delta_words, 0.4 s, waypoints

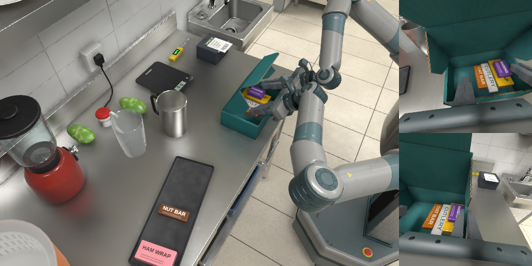R 263 896 944, -72 54 44, 52 0 85, 9. L 194 888 790, -60 71 38, 54 0 84, 0. Base. Camera 968, -1 79 61, 100 1 0

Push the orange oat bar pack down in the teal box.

R right 0 tipaway 0 close 2 L left 28 down 39 away 17 ccw 1 open 4 B500500500
